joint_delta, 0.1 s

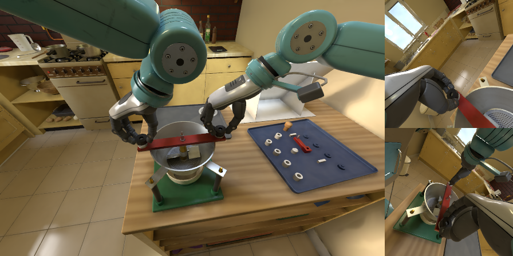R joints 119 40 -90 109 118 -62 -18, 439 -61 1061, 0 -1 -100, 8 100 -1, 22, tips 15 28 124, 23 64 125, 7 66 125. L joints 154 10 -122 110 125 -97 160, 400 132 1062, 0 0 -100, -8 -100 0, 22, tips 16 -28 124, 24 -66 125, 7 -65 125. Torso joints 239. Base. Camera 180 3 1299, 74 2 -67, 3 -100 0

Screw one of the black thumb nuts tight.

R608518401601355588854485t502515496i499493498m499491497 L515557542604377549360485t500485496i499506499m500505498 B500500500
